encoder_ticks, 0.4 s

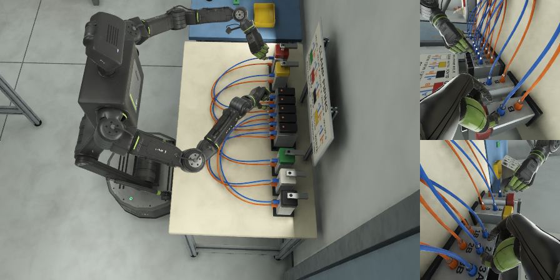R joints 65 11 -72 73 49 -38 -42, 640 79 131, 72 0 -69, 1 100 2, 14, tips 15 26 124, 15 67 125, 7 43 71, -10 41 62, -21 40 56. L joints 46 46 -30 66 97 -60 -116, 641 346 130, 74 -1 -68, 2 100 1, 14, tips 15 -26 124, 15 -68 125, 6 -43 71, -10 -41 61, -22 -40 56. Torso joints 453. Base. Camera 441 -787 1607, -3 42 -91, 100 4 -1
2791,2176,1231,2875,2603,1612,1567,14,15,26,124,15,67,125,7,43,71,-10,41,62,-21,40,56,2571,2576,1707,2804,3149,1368,730,14,15,-26,124,15,-68,125,6,-43,71,-10,-41,61,-22,-40,56,453,0,0,2048

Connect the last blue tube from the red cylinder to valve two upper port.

2769,2292,1266,3126,2485,1481,1722,13,15,27,124,16,67,125,6,43,72,-10,41,64,-22,40,59,2482,2704,1728,3037,3134,1448,910,14,15,-27,124,15,-67,125,6,-44,74,-10,-40,65,-22,-40,57,453,0,0,2048
